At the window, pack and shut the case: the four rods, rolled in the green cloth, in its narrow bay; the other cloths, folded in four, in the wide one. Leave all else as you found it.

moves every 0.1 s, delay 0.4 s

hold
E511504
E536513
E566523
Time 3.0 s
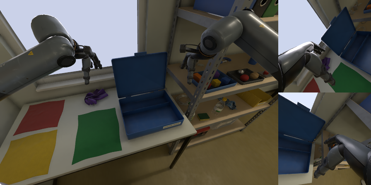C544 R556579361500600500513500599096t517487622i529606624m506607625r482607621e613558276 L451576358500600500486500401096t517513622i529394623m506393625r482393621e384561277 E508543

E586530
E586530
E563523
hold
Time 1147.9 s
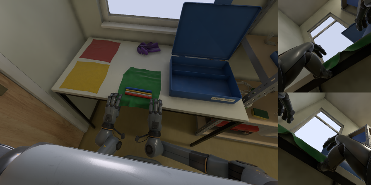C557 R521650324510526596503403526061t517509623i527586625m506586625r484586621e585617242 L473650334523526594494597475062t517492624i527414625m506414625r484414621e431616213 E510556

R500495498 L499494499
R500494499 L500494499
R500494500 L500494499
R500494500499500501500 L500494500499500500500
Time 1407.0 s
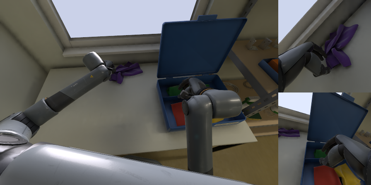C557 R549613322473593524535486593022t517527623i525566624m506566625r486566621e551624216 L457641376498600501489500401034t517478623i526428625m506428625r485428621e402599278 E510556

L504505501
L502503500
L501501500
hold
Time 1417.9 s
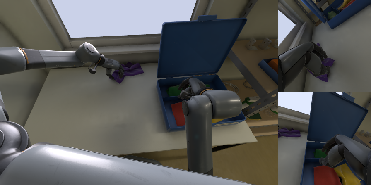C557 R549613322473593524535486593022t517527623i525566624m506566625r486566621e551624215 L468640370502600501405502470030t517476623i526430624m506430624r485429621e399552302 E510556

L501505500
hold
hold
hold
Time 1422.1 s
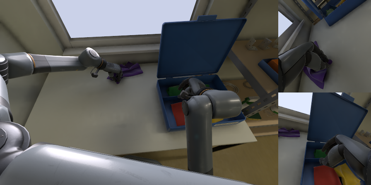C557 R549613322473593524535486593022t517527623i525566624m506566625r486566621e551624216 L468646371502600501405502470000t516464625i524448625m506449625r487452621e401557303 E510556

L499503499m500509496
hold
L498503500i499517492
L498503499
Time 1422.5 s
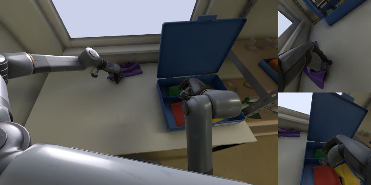C557 R549613322473593524535486593022t517527623i525566624m506566625r486566621e551624216 L468647371502600501405502470000t516463625i524449625m506449625r487452621e401557303 E510556

L498504499
L498503499
L498503499
L498504499
hold
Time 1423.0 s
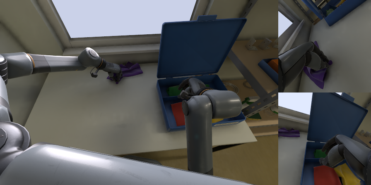C557 R549613322473593524535486593022t517527623i525566624m506566625r486566621e551624216 L467646370502600501405502470000t516462625i524449625m506449625r487452621e400557303 E510556

hold
L498503499
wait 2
L499504500
hold
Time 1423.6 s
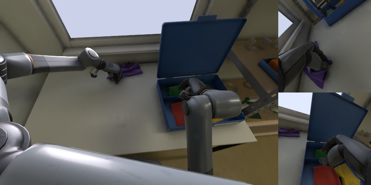C557 R549613322473593524535486593022t517527623i525566624m506566625r486566621e551624216 L467646370502600501405502470000t516462625i524448625m506449625r487452621e400557303 E510556

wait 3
L499499500
L499497499
L500492499
L501486499500499500500
L501482498
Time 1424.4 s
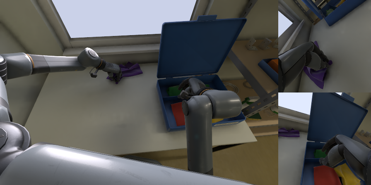C557 R549613322473593524535486593022t517527623i525566624m506566625r486566621e551624216 L467646370502600501405502470000t516462625i524448625m506449625r487452621e400557303 E510556

L501480496500498500500
L501480495
L500480495499498501500
L500481495
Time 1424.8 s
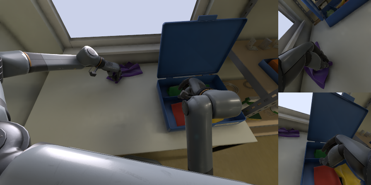C557 R549613322473593524535486593022t517527623i525566624m506566625r486566621e551624215 L467644370502600501405502470000t515462625i524448625m506449625r487452621e399554301 E510556

L500481494500498500500
L499482491500498500500
L498482489499498500500
L497482489499498500500
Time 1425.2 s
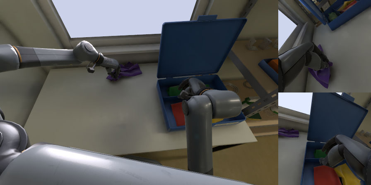C557 R549613322473593524535486593022t517527623i525566624m506566625r486566621e551624215 L467635368501600501406501467000t515462625i524448625m506449625r487452621e397548300 E510556

L497484488499497501500
L497484487500497501500
L496485487500498500500
L496486486499498500500
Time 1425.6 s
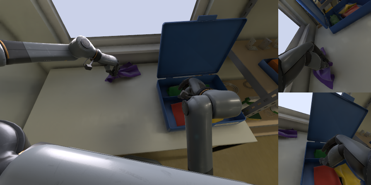C557 R549613322473593524535486593022t517527623i525566624m506566625r486566621e551624215 L467628365501600501406501465000t515462625i524448625m506449625r487452621e394542296 E510556

L496486485499497500500
L496487485500497500500
L496488484500497500500
L496489484499497500500
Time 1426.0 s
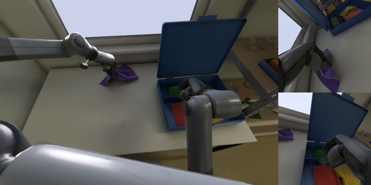C557 R549613322473593524535486593022t517527623i525566624m506566625r486566621e551624215 L465620360500600500408500461000t515462625i524448625m506449625r487452621e391537290 E510556

L495489483499497500500
L495490483500497500500
L495491483500497500500
L495491482499497500500
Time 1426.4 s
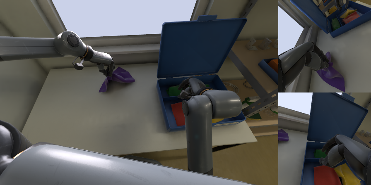C557 R549613322473593524535486593022t517527623i525566624m506566625r486566621e551624215 L463614352500600500410500457000t515462625i524448625m506449625r487452621e387533283 E510556

L495491482499497500500
L495493482500497500500
L495494482500497500500
L495494483499497500500
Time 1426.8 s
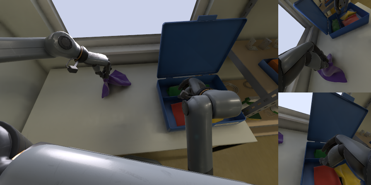C557 R549613322473593524535486593022t517527623i525566624m506566625r486566621e551624215 L461610345500600500412500452000t515462625i524448625m506449625r487452621e384530275 E510556

L495496485499497501500
L496497489
L498498493500499500500
L499499497
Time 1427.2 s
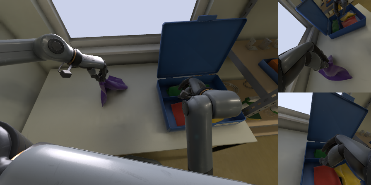C557 R549613322473593524535486593022t517527623i525566624m506566625r486566621e551624215 L458607337500600500414500448000t515462625i524449625m506449625r487452621e382528266 E510556

hold
hold
hold
hold
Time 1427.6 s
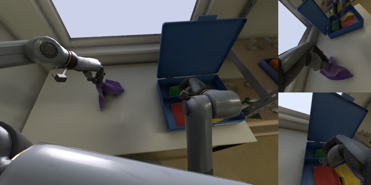C557 R549613322473593524535486593022t517527623i525566624m506566625r486566621e551624216 L457605332500600500416499446000t515462625i524449625m506449625r487452621e381528260 E510556

hold
hold
hold
L502500499
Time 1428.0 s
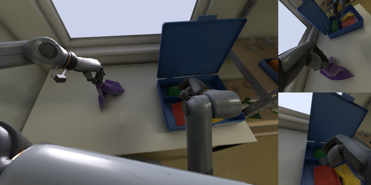C557 R549613322473593524535486593022t517527623i525566624m506566625r486566621e551624215 L457605332500600500416499445000t515462625i524449625m506449625r487452621e381528260 E510556

L505500498500501500500
L508501497500502500500
L511501496500503500500
L513502495500503500500
L514503495500504500500
L514503495501504500500
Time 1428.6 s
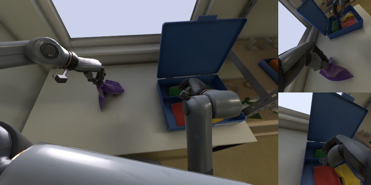C557 R549613322473593524535486593022t517527623i525566624m506566625r486566621e551624215 L458605332500600500416499446000t515462625i524449625m506449625r487452621e381528260 E510556

L515503495501504499500
L515504495500504499500
L515504495500504500500
L514505495500504500500
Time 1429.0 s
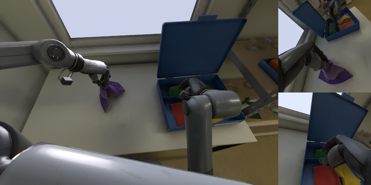C557 R549613322473593524535486593022t517527623i525566624m506566625r486566621e551624215 L464606330500600500413499451000t515462625i524449625m506449625r487452621e381528264 E510556

L514505495500504500500
L514505495500504500500
L514505495500504500500
L514507495500504500500
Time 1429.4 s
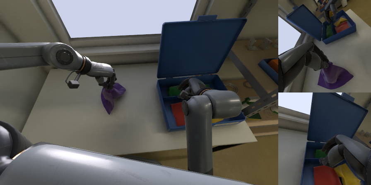C557 R549613322473593524535486593022t517527623i525566624m506566625r486566621e551624215 L470608327500600500410500456000t515462625i524448625m506449625r487452621e382529269 E510556

L513508496500504500500e506500515
L513508496500504500500
L513508496500504501500
L512510496500503501500
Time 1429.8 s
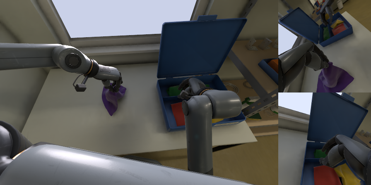C557 R549613322473593524535486593022t517527623i525566624m506566625r486566621e551624215 L476610325500600500408500462000t515462625i524448625m506449625r487452621e384530274 E510556

L511510496500503501500
L511510496500504501500
L511510497500504501500
L511511497499503501500
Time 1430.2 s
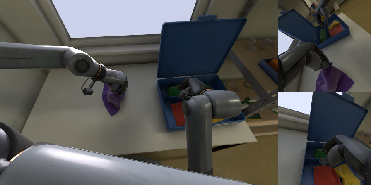C557 R549613322473593524535486593022t517527623i525566624m506566625r486566621e551624215 L481614323499600500406499467000t515462625i524448625m506449625r487452621e387531281 E510556

L511512496499503501500
L510512497500503501500
L510512497500503501500
L510512497500503501500
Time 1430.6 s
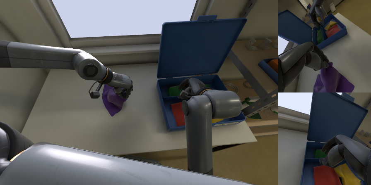C557 R549613322473593524535486593022t517527623i525566624m506566625r486566621e551624215 L486619322497600500404498472000t515462625i524448625m506449625r487452621e390532288 E510556

L510512497500504501500
L510512498500503501500
L510512498500503501500
L509512498500503501500e512502513
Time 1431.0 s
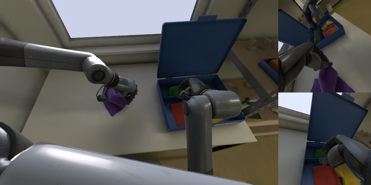C557 R549613322473593524535486593022t517527623i525566624m506566625r486566621e551624215 L491624320496600499403496476000t515462625i524448625m506449625r487452621e394534294 E510556

L509512498500503501500
L509513499500503501500
L508513499500503501500
L508513499500503501500
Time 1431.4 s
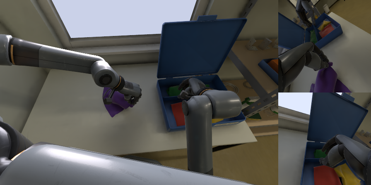C557 R549613322473593524535486593022t517527623i525566624m506566625r486566621e551624215 L495630319494600499402494481000t515462625i524448625m506449625r487452621e399537300 E510556

L508513499500502501500
L509513499500502501500
L509513499500502501500
L507512499500502501500
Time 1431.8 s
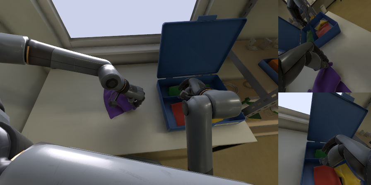C557 R549613322473593524535486593022t517527623i525566624m506566625r486566621e551624215 L498635319492600499401492486000t515462625i524448625m506449625r487452621e404539305 E510556

L506510499500502501500
L504508500
L503505500500501500500
hold
